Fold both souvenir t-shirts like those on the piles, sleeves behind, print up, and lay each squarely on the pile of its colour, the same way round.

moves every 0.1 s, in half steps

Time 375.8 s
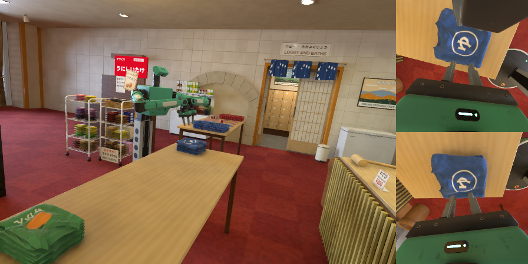C512 R488586739523597511407519533032e389548697 L497587762511597477407519532032e530535858

R534484486504502514500 L535484488507502515500
R533486489503500512500 L533486489506500513500
R529490489505500511500 L527490490504500510500
R524492492504500510500 L522494493503500508500
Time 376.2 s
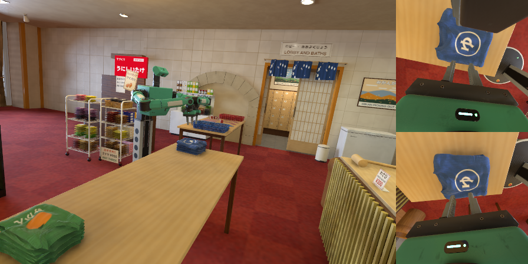C512 R495583736514598514406508534032e399545701 L504585759502598480406509533032e530535858

R517494494502502506500 L517494494502500506500
R512496497500502504500 L511496495502500506500
R504498500501500502500 L506498498
hold
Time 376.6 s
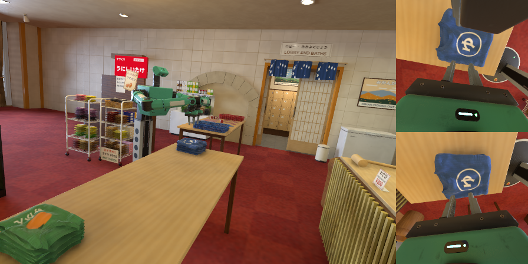C512 R498583736511598515406505534032e403544703 L506584758499598481406505533032e529535858

hold
hold
R498498501
hold
R500500496
